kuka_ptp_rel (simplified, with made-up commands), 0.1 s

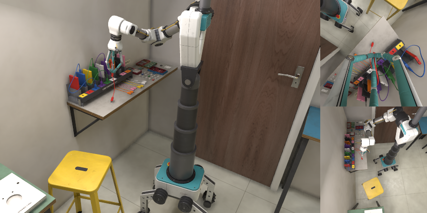R joints 52 22 -64 122 53 -115 78, 484 -16 1051, 15 -3 -99, 99 6 15, 0, tips 0 -5 201, 4 3 200, -8 6 201. Torso joints 521. Base. Camera -278 1327 1737, 27 -81 -52, -94 -34 4

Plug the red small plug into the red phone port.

PTP_REL {A1 4.56, A2 -0.55, A3 -1.86, A4 -2.49, A5 3.28, A6 1.61, A7 2.62}
GRIP(0.3)
